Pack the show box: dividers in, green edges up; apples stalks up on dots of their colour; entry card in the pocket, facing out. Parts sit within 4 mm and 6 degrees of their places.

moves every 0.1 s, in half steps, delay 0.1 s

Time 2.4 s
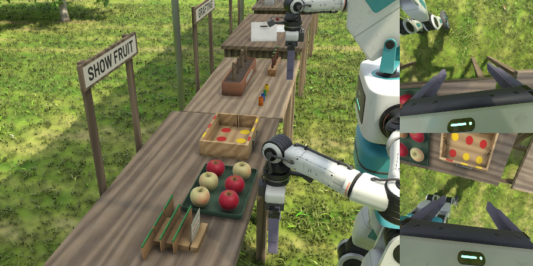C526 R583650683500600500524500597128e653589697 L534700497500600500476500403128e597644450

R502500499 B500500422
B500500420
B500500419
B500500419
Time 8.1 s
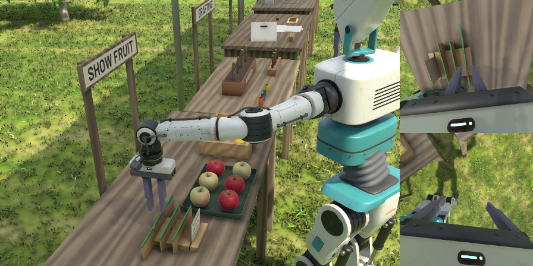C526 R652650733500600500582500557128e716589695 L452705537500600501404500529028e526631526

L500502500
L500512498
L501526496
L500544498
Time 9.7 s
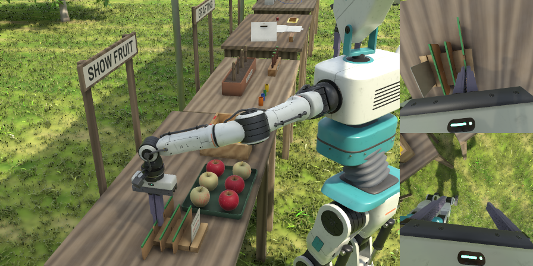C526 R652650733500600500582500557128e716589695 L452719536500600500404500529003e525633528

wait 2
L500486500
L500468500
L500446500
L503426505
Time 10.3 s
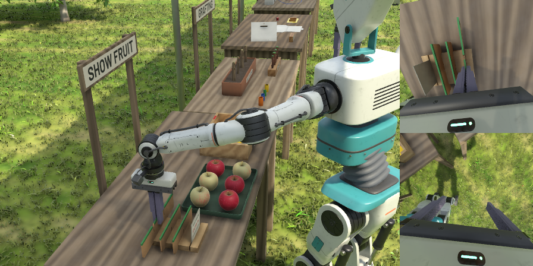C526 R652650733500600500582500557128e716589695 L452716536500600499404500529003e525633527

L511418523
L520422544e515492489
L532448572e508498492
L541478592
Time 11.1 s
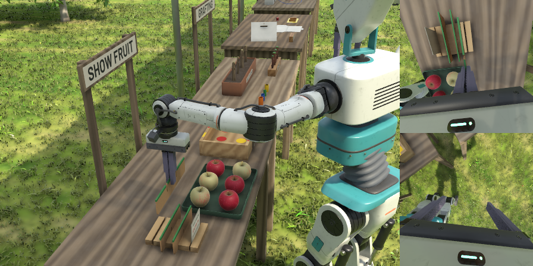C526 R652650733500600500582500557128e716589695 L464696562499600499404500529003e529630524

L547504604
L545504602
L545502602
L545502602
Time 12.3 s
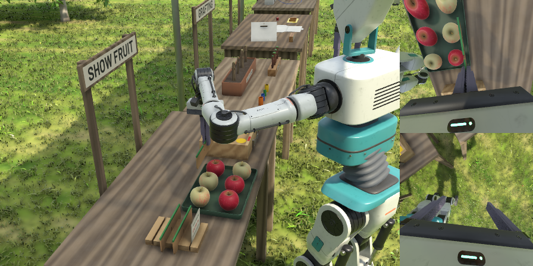C526 R652650733500600500582500557128e716589695 L494698629500600499404500529003e506646557

L546502600
L543502601
L545504602
L545504602e503494597
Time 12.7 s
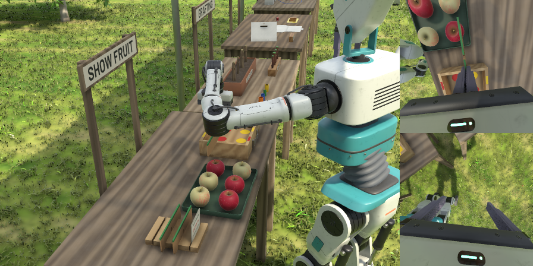C526 R652650733500600500582500557128e716589695 L504698652500600499404500529003e502650580

L545502602e509486597
L544500599e518494597
L540502590e522502586
L534502578e525500576
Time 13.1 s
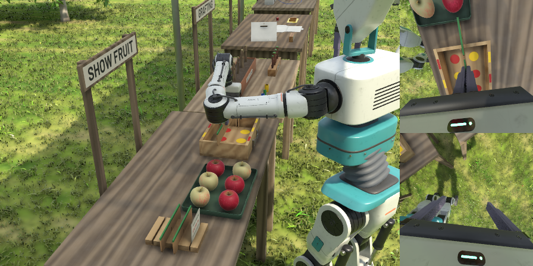C526 R652650733500600500582500557128e716589695 L514699674500600499404500529003e504650602

L525502558e520500552
L516500537e513494532
L508500518e505498512
hold
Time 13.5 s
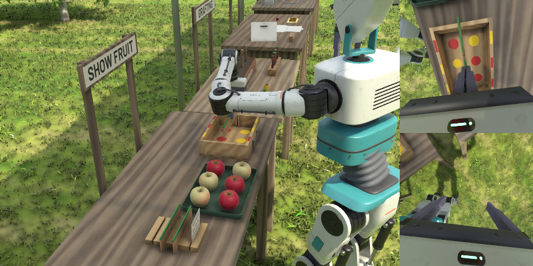C526 R652650733500600500582500557128e716589695 L520699687500600499404500529003e508649615

hold
hold
hold
L499510498
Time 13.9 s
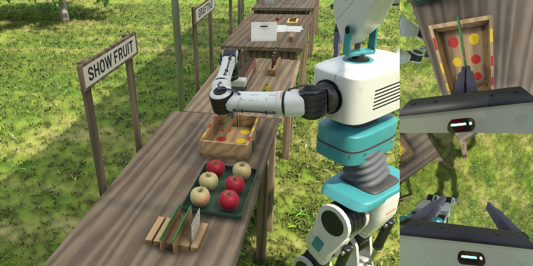C526 R652650733500600500582500557128e716589695 L520699688500600500404500529003e509649616

L499522498
L499534498
L498540500
L500544500
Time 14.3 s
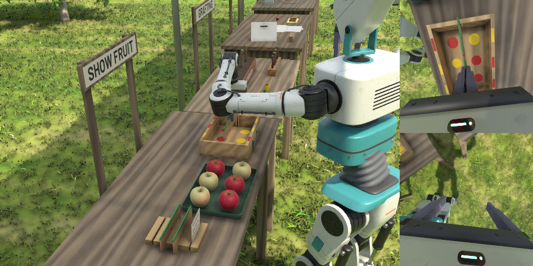C526 R652650733500600500582500557128e716589695 L520703687500600500404500529003e509651615

L500544500
L500542500
L500538500
L500530500
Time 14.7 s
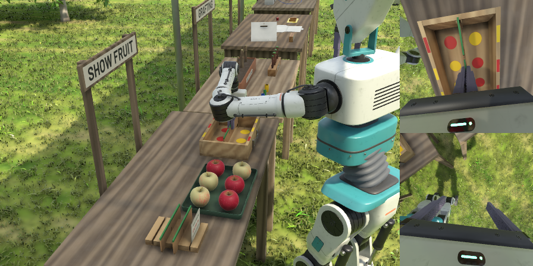C526 R652650733500600500582500557128e716589695 L520713687500600500404500529003e509656614

L500520500
L500512500
hold
hold
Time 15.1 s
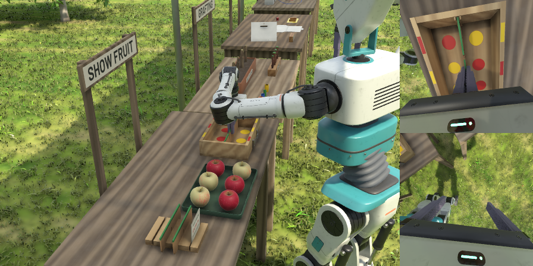C526 R652650733500600500582500557128e716589695 L520718687500600500404500529003e509658614

hold
L500504500500500500525
hold
hold
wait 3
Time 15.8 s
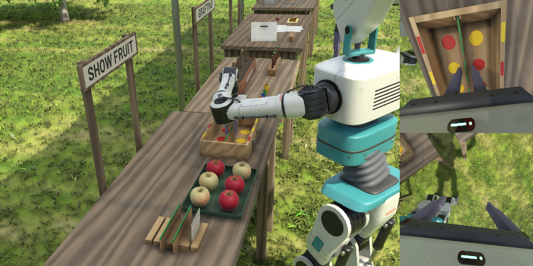C526 R652650733500600500582500557128e716589695 L520718687500600500404500529028e509658614

hold
hold
L500486500
L500468498
L498446493
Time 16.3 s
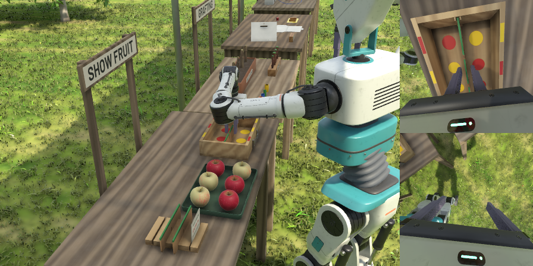C526 R652650733500600500582500557128e716589695 L520716687500600500404500529028e509657614

L492436482
L481448450
L469470416e470484419
L462488400e472490403
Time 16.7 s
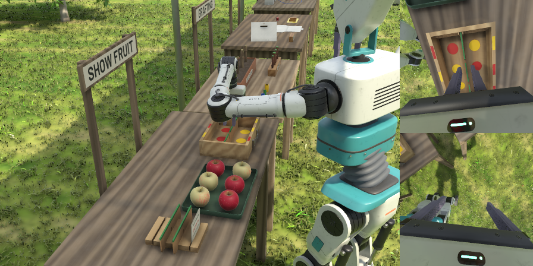C526 R652650733500600500582500557128e716589695 L517705680500600500404500529028e506653609

L463498398e479492398
L463502398
L461502398
L461502398
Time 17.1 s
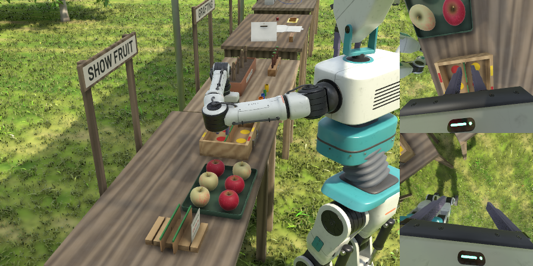C526 R652650733500600500582500557128e716589695 L509704657500600500404500529028e502651586

L463502398
L463500398
L461500398
L461502398
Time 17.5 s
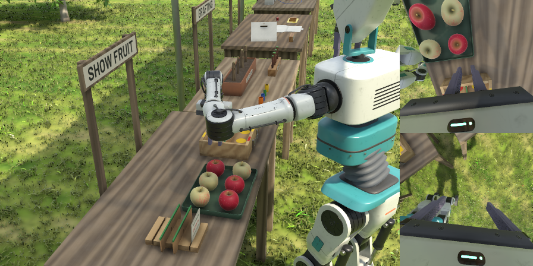C526 R652650733500600500582500557128e716589695 L500704634500600500404500529028e504647563

L461502398
L463502398
L463500398
L461500398
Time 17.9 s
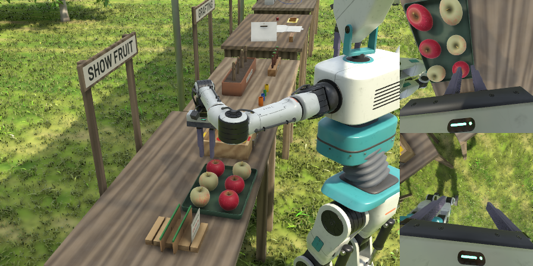C526 R652650733500600500582500557128e716589695 L492704612500600500404500529028e512640542

L461502398e552470439
L461502398e550476448
L463500398e545482457
L463500398e544480463
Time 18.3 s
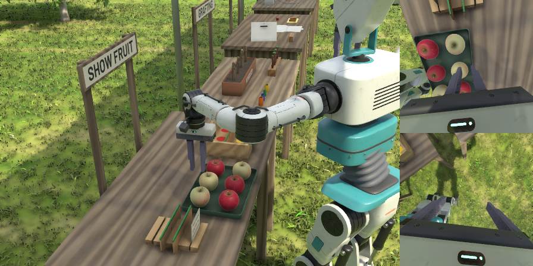C526 R652650733500600500582500557128e716589695 L483705589500600500404500529028e524633528

L463502398e538480472
L461502398e532486477
L461500398e527490482
L461500398e522496485
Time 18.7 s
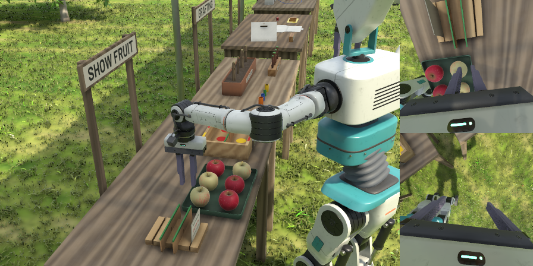C526 R652650733500600500582500557128e716589695 L475705567500600500404500529028e533629521

L461502398
L461502398
L462502400
L466500410
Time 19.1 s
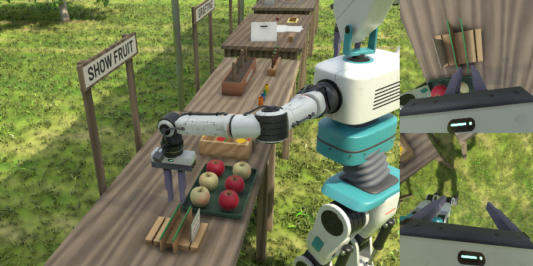C526 R652650733500600500582500557128e716589695 L466705544500600500404500529028e536628519

L471500423
L479500443
L486500464
L494500484
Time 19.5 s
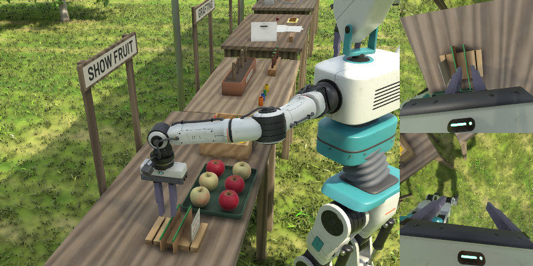C526 R652650733500600500582500557128e716589695 L461705529500600500404500529028e535629520

hold
L498500500
hold
hold
L500512502
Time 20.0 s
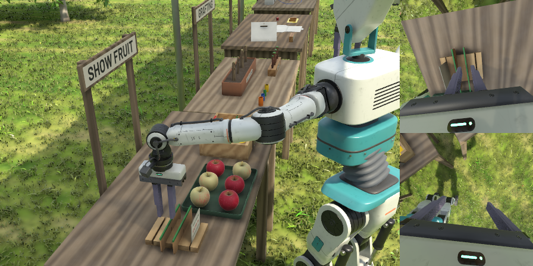C526 R652650733500600500582500557128e716589695 L460705528500600500404500529028e534629520

L501526502
L502544500
L500556500
L500552500
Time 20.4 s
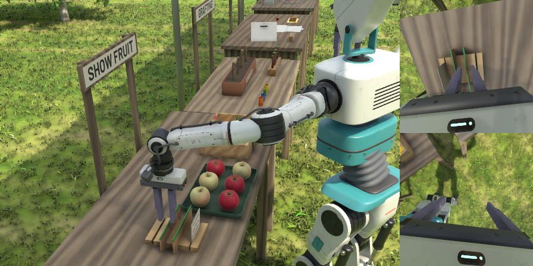C526 R652650733500600500582500557128e716589695 L460711528500600500404500529028e534630520

L500538500
L500518500500500500500
hold
hold
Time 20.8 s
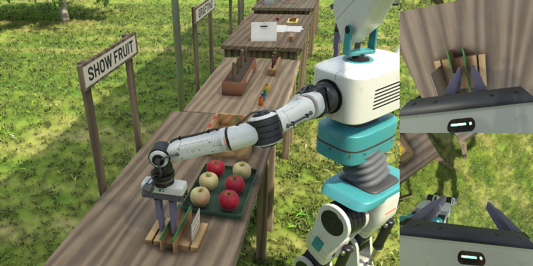C526 R652650733500600500582500557128e716589695 L460719528500600500404500529028e532632521

L500500500500500500472
hold
hold
hold
hold
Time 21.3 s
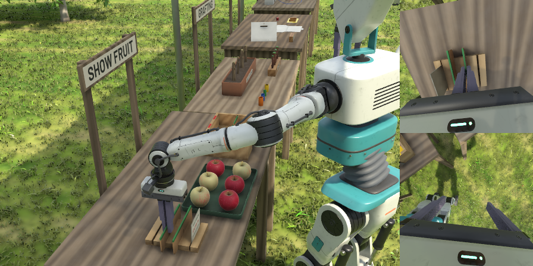C526 R652650733500600500582500557128e716589695 L460719528500600500404500529003e532632521

hold
L500486500
L500468500
L500442500
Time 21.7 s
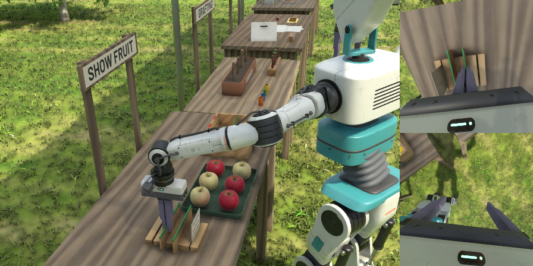C526 R652650733500600500582500557128e716589695 L460717528500600500404500529003e533632521

L501422504500502500500
L509416523500506500500
L517424549500512498500
L525450576500520498500
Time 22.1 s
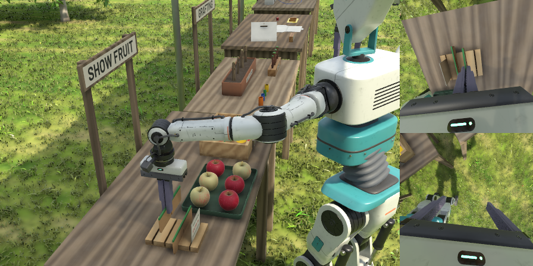C526 R652650733500600500582500557128e716589695 L461701531500600500405500532003e535628520

L532478596500526498500
L536496606500528500500
L538502608502528500500
L537504610502528499500e481514510
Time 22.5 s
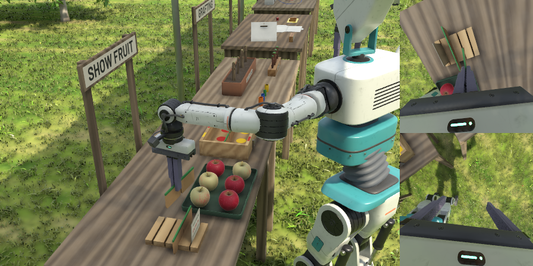C526 R652650733500600500582500557128e716589695 L468696552499600499413500550003e536626519

L535504609502528499500
L534502607500528498500
L536502606500528498500
L536504607502528499500
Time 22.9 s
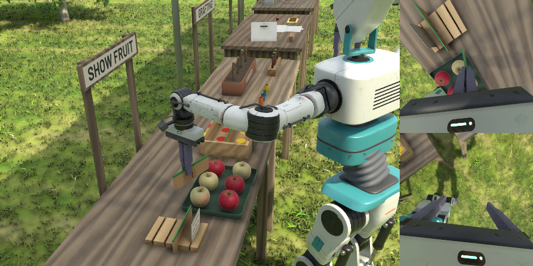C526 R652650733500600500582500557128e716589695 L476696576500600499426501567003e531629523

L536504607502528499500
L536502607500528500500
L536502607500528500500
L538502606502528499500
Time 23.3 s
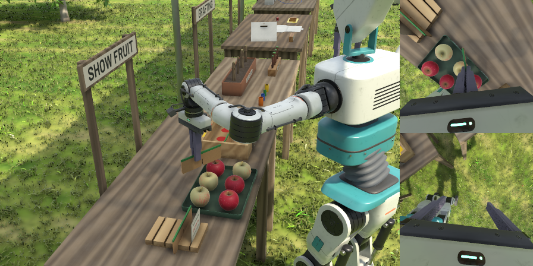C526 R652650733500600500582500557128e716589695 L484697600500600499442501581003e520634532

L536502606502528500500
L536502607500528500500
L536502607500528500500
L536502607502528500500
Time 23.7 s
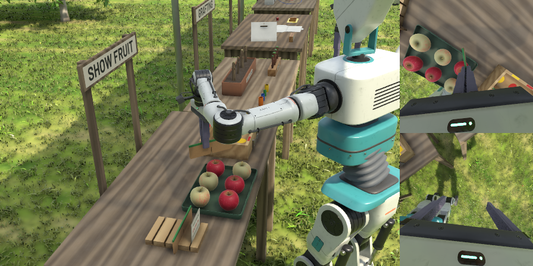C526 R652650733500600500582500557128e716589695 L492697623500600499461501592003e509642549

L536502606502528500500e472524600
L536502607500528500500
L534502607500528500500
L536504607502528500500
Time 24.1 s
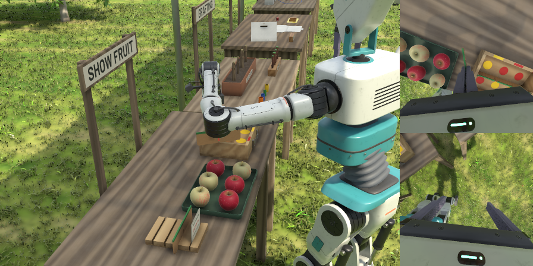C526 R652650733500600500582500557128e716589695 L500698647500600499482501598003e502649572

L536504606502528500500
L536502606502528500500e508490601
L536502607502528500500e515482598
L536502607502528500500e523486598
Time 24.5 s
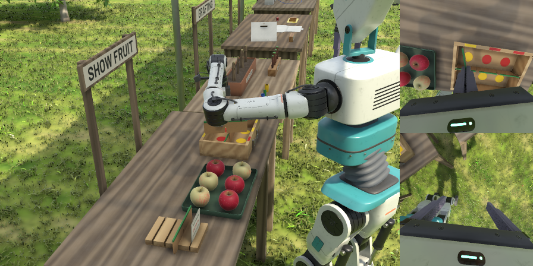C526 R652650733500600500582500557128e716589695 L508698671500600499503501600003e503650596

L534502605502528500500
L530502596502524500500
L528502581502520500500
L520500561502516500500
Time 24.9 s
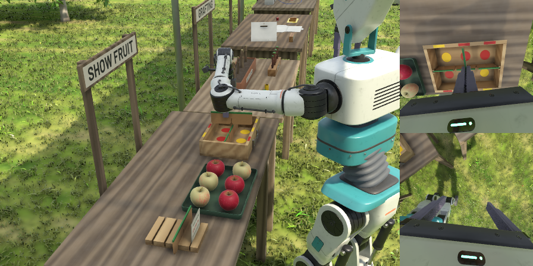C526 R652650733500600500582500557128e716589695 L516699692500600499523501597003e509648618

L511500538502510500500
L506502518
hold
L498500500
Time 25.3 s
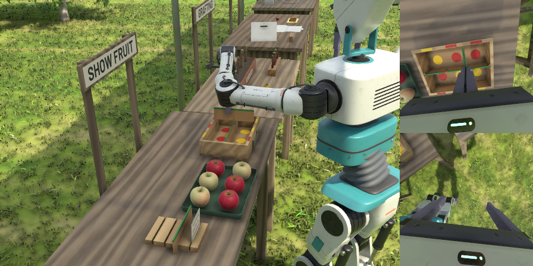C526 R652650733500600500582500557128e716589695 L518699700500600499529501596003e514646626

hold
hold
hold
L500510500
L500522502
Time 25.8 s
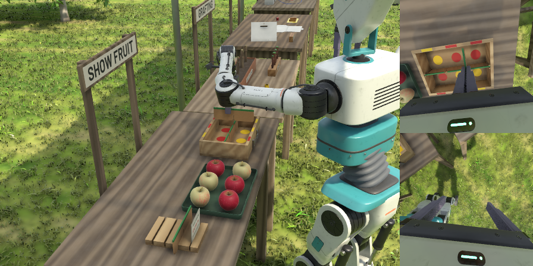C526 R652650733500600500582500557128e716589695 L518699700500600500529500596003e514647626

L498534501
L500542500
L500546500
L500546500
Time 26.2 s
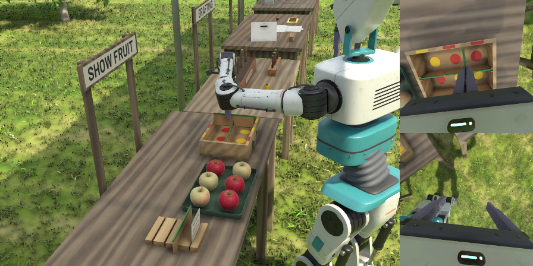C526 R652650733500600500582500557128e716589695 L518707700500600500529500596003e515650626

L500542500
L500538500
L500530500
L500522500
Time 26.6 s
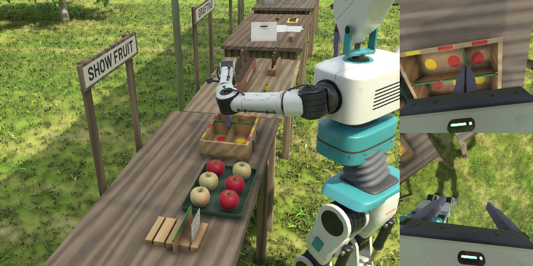C526 R652650733500600500582500557128e716589695 L518716700500600500529500596003e515654625

L500512500
hold
hold
L500504500500500500525
hold
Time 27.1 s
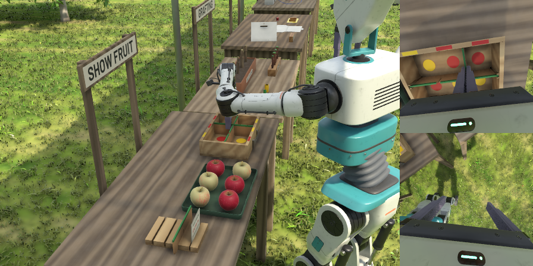C526 R652650733500600500582500557128e716589695 L518718700500600500529500596003e515656625

hold
L500500500
hold
hold
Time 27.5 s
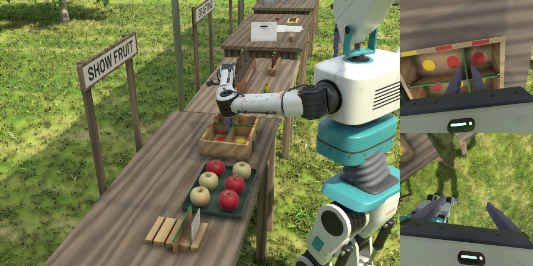C526 R652650733500600500582500557128e716589695 L518718700500600500529500596028e515656625

hold
hold
hold
L500486500
L500470500
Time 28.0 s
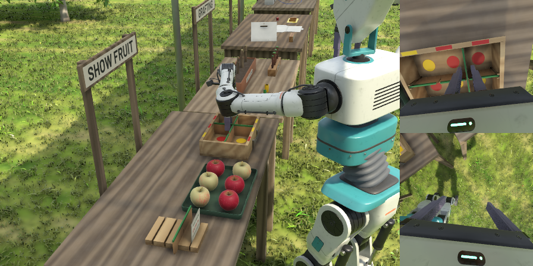C526 R652650733500600500582500557128e716589695 L518718700500600500529500596028e515656625

L498448493e491468496
L495434480500496498500e483466484
L486446449500486498500
L477470416500478500500
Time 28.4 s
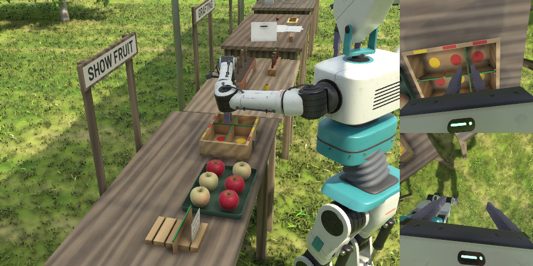C526 R652650733500600500582500557128e716589695 L517708698500600500528500596028e513650623

L473488399500474500500
L472498394498474500500
L472502394498474500500
L470502394499472498500
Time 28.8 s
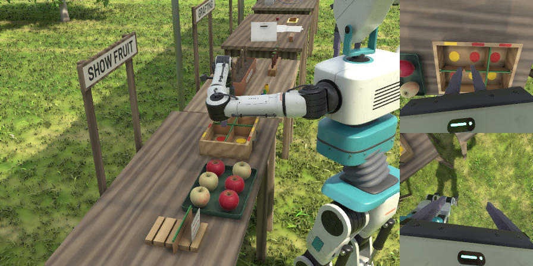C526 R652650733500600500582500557128e716589695 L512704678499600501510499600028e505651604

L471504392499472498500
L472504394498472500500
L472502394498474500500
L472500396498474500500
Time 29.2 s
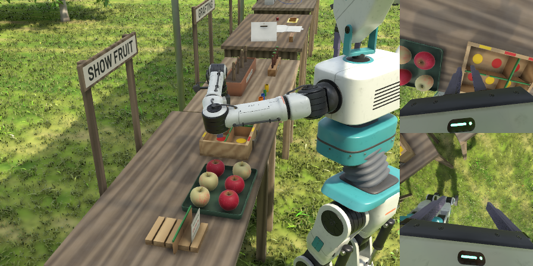C526 R652650733500600500582500557128e716589695 L505704654500600501488499599028e502651580

L472502394499474498500
L470502396499472498500
L470500394498472500500
L472500394498474500500
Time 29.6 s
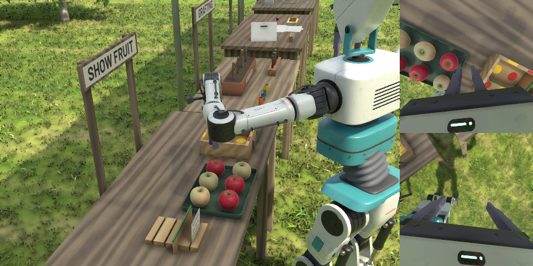C526 R652650733500600500582500557128e716589695 L499704631500600501468499595028e506646556

L472500396498474500500
L472502396498474500500
L472502396500474500500e557464427
L472500396500472500500e559470434
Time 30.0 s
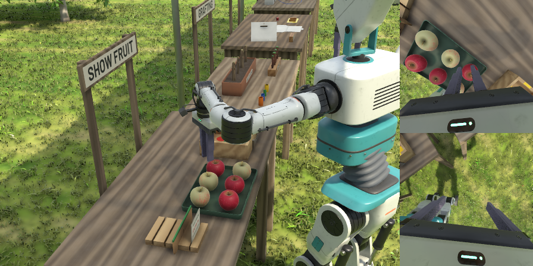C526 R652650733500600500582500557128e716589695 L492704608500600500450500586028e516637537

L472500396500472500500
L470502394498474500500
L470502394498474500500
L470500396500474500500
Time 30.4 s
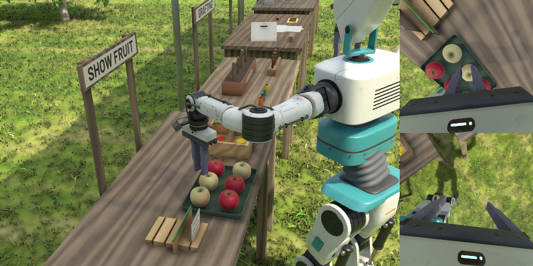C526 R652650733500600500582500557128e716589695 L486705585500600500433500574028e529630524

L472500394500474500500
L472502394498472500500e539492476
L472502396498472501500
L470500396498474501500
